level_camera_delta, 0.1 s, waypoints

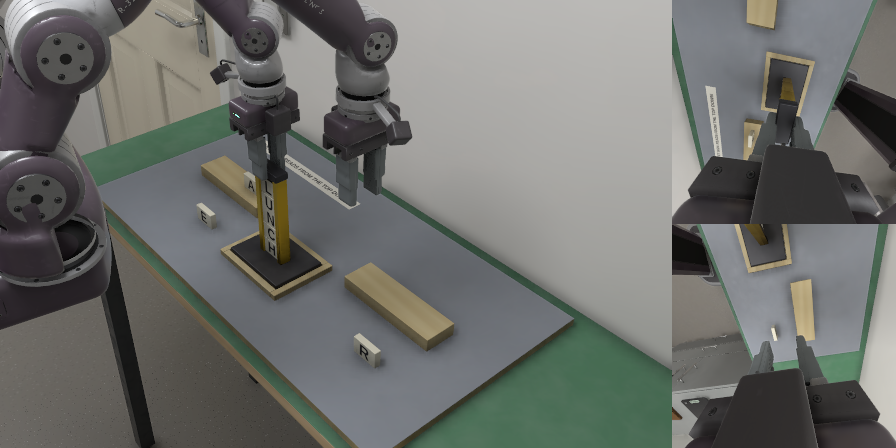R 31 616 918, -1 100 -1, 77 1 64, 35. L -108 665 1055, 1 100 1, -77 1 -63, 23. Base. Camera 871, 0 59 81, 100 0 0

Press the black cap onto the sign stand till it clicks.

R501501500500500499500 L500511500500500500477 B500500500
